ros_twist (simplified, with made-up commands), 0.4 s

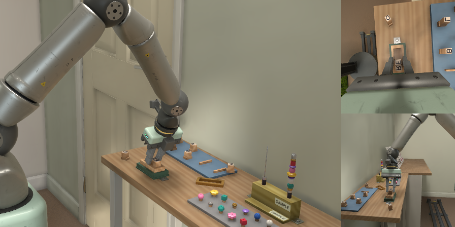R 530 91 46, -1 43 -90, 100 1 -1, 26. Camera -218 -1070 622, 54 78 -30, 83 -56 3

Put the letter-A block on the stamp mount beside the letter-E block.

twist: {linear: {x: 0.030, y: -0.021, z: 0.052}, angular: {x: -0.02, y: 0.00, z: -0.13}}
gripper: {position: 0.032}
